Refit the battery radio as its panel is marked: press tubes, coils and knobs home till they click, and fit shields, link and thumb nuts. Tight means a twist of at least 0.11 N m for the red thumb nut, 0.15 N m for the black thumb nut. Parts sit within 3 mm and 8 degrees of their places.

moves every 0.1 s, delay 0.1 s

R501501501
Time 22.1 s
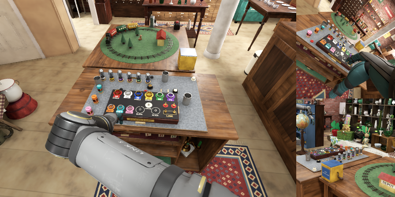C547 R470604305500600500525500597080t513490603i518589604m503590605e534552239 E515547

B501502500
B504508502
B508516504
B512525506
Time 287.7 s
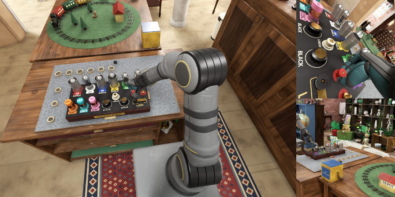C556 R478662367500600500447500584019t512521605i518553605m504552605e524559302 E491556

R500501499500569500500t504514496i500493498m500498499
R500501500500569500500
R499501500500570500500
R499501500500570500500
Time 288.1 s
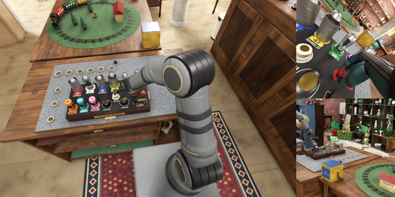C556 R479662367500600500522500598018t512521604i518553605m504552605e516562304 E491556

R499501500500570500500
R499501500500570500500
R499501501500570500500
R499501501500570500500
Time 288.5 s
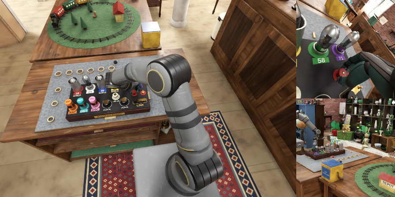C556 R479662367500600500585500553018t512521604i518553605m504552605e507573311 E491556

R499501501500569500500
R500501501500569500500
R500501502500565500500t502507499i499495499m500498500
R500501502500555500500t500501500i500499500m500499500
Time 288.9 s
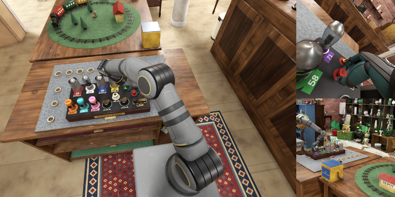C556 R479662366500600500597500478018t512522604i519554606m504552605e503588318 E491556

R501501502500540500500t500499500i500501500m500501500e505531514
Rt500498500m500501500
Rt501498500i500502500m500502500
R500501501500503500500t501497500i500503500m500502500
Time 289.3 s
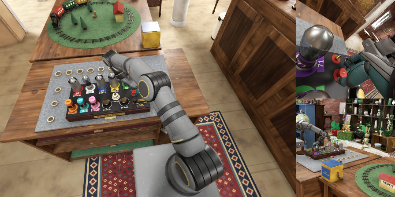C556 R479662367500600500579500439022t512520604i519555606m503554606e504596322 E491556

R500501501t500496500i500506500m500508499
Rt500498500
Ri499504500m500505500
R501501500501499501500
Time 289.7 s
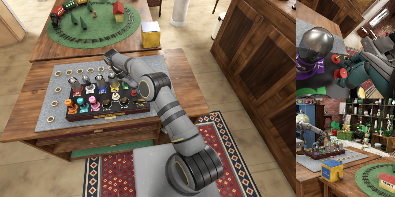C556 R479662367500600500578499438031t512517604i519561606m503561605e503597322 E491556

R501501500501490501500
R501501500500478500500
R500501501500461500500
R500501501500446500500
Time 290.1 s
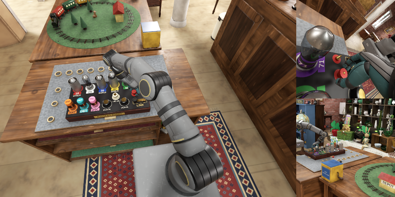C556 R479662367500600500586500449033t512517604i518562606m503562605e504592321 E491556

R500500500500436500500
R500500500500432500500
R500500500500431500500
R500500500500431500500
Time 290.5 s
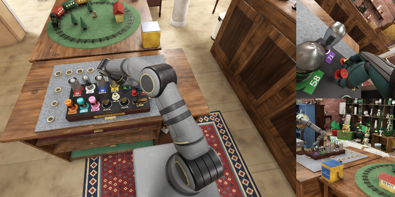C556 R478662367500600500599500517033t512517604i518562606m503562605e508578315 E491556

R500500499500431500500
R500501498500431500500
R500502498500430500500
R500502498500430500500
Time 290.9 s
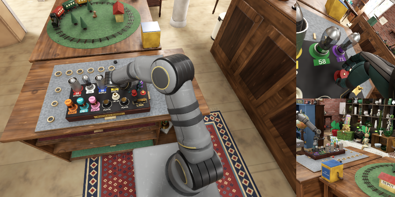C556 R478662368500600500558500582033t512517604i518562606m503562605e516565308 E491556

R501502498500430500500
R501501498500432500500
R501501498500441500500
R501502498499452500500
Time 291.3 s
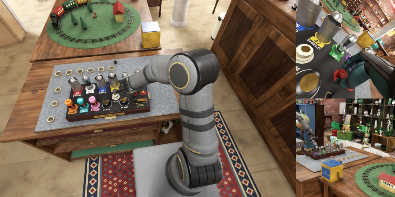C556 R478662367501600500483500599033t512517604i518562606m503562605e525560303 E491556

R500502500500460501500e499496494
R500502501500463501500
R500501500500455501500
R502502498499445500500
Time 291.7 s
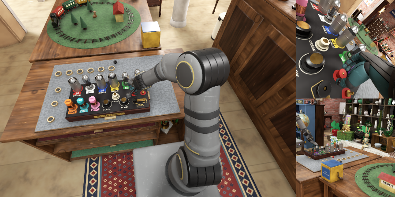C556 R478661367500600501439500579033t512517604i518562606m503562605e525559303 E491556

R503503498499436500500
R503503499499432500500
R503502499499431500500
R503502499499431500500t501503500i500496500m500497500
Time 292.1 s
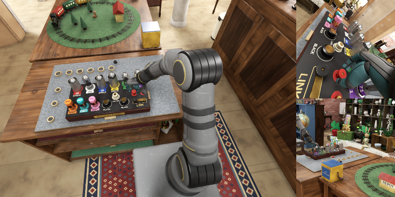C556 R478662367500600501402500521033t512517604i518562606m503562605e525566311 E491556

R503501499499431500500t501506500i500493500m500495500
R502502499499432500500i500493500m500495500e484541528
R502501499500441499500t500505500i500493499m500495500
R502501500500454499500t500499500i500497499m500495500
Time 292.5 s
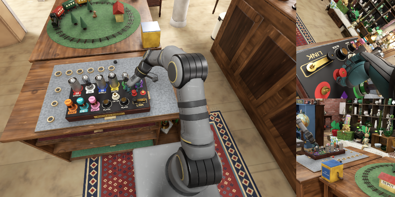C556 R478662367500600500416500446023t513521605i518556606m503557605e521579321 E491556

R501501500500480500500m500495500
R501501500499507500500m500494500
R501501500500534500500t500504499i500496499m500499499
R501500500500553500500t500508499i500494499m500499499
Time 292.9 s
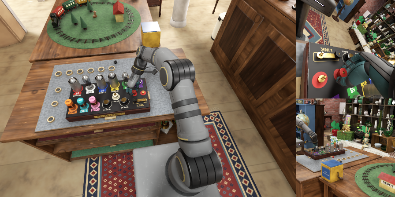C556 R478662366500600500429500429021t513520604i518555605m503553606e521581321 E491556

R501500501500565500500t501512497i500492498m500497498
R500500500500570501500
R500500500500571501500t502511497i499492497m500496498e506460464
R501500500500570500500i499492498
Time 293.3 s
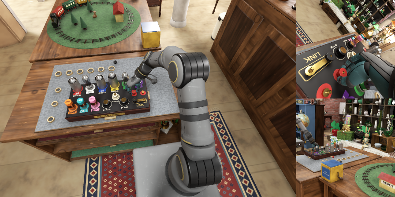C556 R478662367500600500400500492019t512521604i518554605m503552605e525567312 E491556

R501500500500570500500t503512497i499493498m500498499
R501500500500570500500
R501501500500570500500
R500501500500570500500e491490484
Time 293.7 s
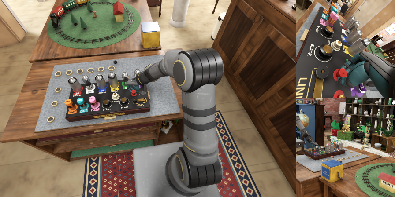C556 R478662367500600500424500565019t512521604i518553605m503552604e524560303 E491556

R500501500500570500500
R500501500500570500500
R500501499500570500500
R500501499500570500500m501500500
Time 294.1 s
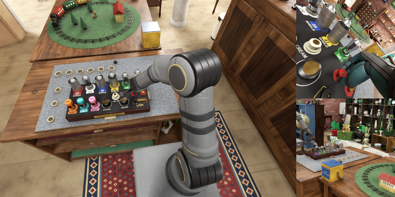C556 R478662367500600499492500600019t512520604i518553605m503551604e519560302 E491556

R500501500500570500500
R500501500500570500500
R499501500500570500500
R500501500500570500500
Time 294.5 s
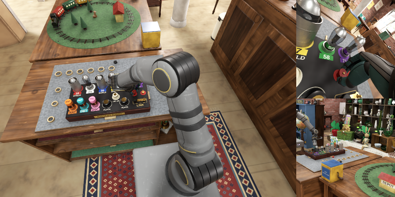C556 R479662367499600500566501576019t512521604i518553605m504552605e510568308 E491556

R500501500500570500500
R500501500500570500500
R500501501500570500500t504513497m500498500
R500501501500569500500t503510498i499495499
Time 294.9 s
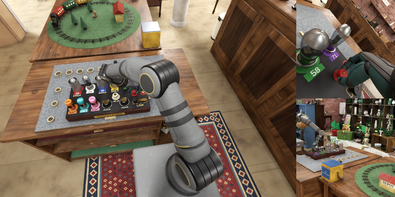C556 R479662367500600500600500507019t512521604i518553605m504553605e503582316 E491556

R500501501500560500500t501504500i500498500m500499500
R500501501500548500500t500499500i500499500m500500499e504536516
R501502501500530500500t500498500i500500499m500501500
R501502501500516500500t500497499i500501499m500501499
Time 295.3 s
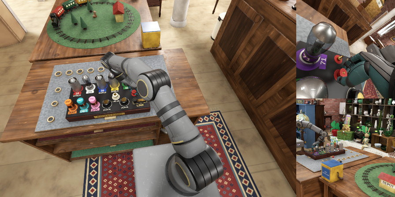C556 R479662367500600500583500445021t512521604i518555606m504555605e503595321 E491556

Rt500497500i500502500m500502500
R500501500t500495500i500506500m500506500
Rt501498500i500507500m500507500
Rt501499500i500505500m500504500
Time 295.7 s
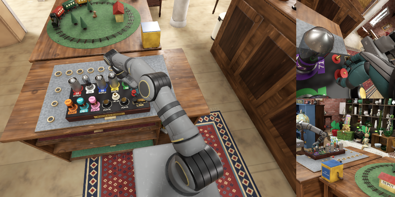C556 R479662367500600500578500437029t512517604i518558605m504559605e504596322 E491556

Ri500502500
R500501500500499500500
R500501500500490500500
R500501500500478501500
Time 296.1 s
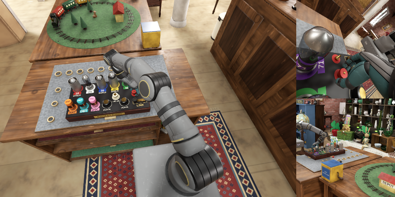C556 R479662367500600500579500439032t512517604i518562605m504561605e503596322 E491556

R500500501500460501500
R501500501500445500500
R501500501500435500500
R500500500500431500500
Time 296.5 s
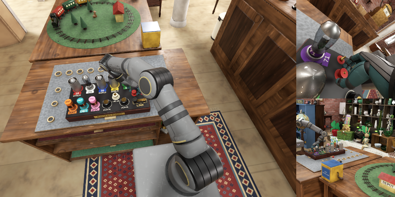C556 R479662367500600500599500488032t512517604i518562605m504561605e505585318 E491556

R500500500500430500500
R500501499500429500500
R500501499500429499500
R500501498500429499500
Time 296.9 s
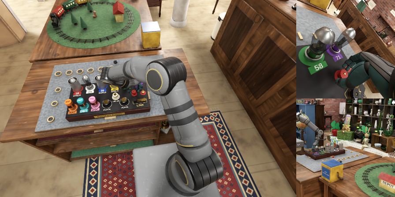C556 R478662368500600500578500563032t512517604i518562605m504561605e512571312 E491556

R500501498500430500500
R500501498500430500500
R500501498499430500500
R501502498499431500500
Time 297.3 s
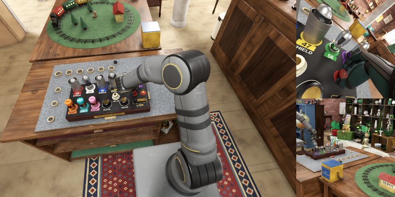C556 R478662367501600500509500600032t512517604i518562605m504561605e521561305 E491556

R501502498499443500500
R501502498500457501500
R501502499500469501500
R501502500500475501500e488496492
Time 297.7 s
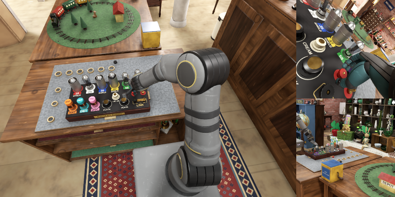C556 R478662367501600500454501589032t512517604i518562605m504561605e527559304 E491556

R501502501500477501500
R500501500500476501500
R500502499500464500500
R501502499500449500500e497510512
